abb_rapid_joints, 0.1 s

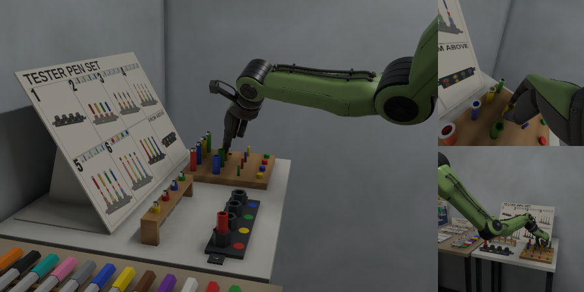R joints 19 33 70 -65 72, 559 -515 903, 23 3 -97, 31 -95 4, 4, tips 16 34 125, 16 61 126, 7 43 70, -10 41 62. Torso joints 812. Camera 269 366 1208, 31 -90 -31, -94 -34 3
MoveAbsJ [19.5,33.5,70.2,-64.8,71.9], vmax, fine, tool0;
g_MoveTo 3.5;
Set_thumb [15.9,33.6,124.6];
Set_index [15.6,60.8,125.7];
Set_middle [6.7,43.5,70.1];
Set_ring [-10.0,41.2,62.1];
Set_torso [811.8];

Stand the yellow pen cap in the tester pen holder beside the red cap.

MoveAbsJ [19.8,34.1,72.9,-68.6,72.8], vmax, fine, tool0;
g_MoveTo 0.0;
Set_thumb [16.1,43.2,121.6];
Set_index [16.4,51.9,122.6];
Set_middle [6.7,43.5,67.7];
Set_ring [-10.0,41.2,59.7];
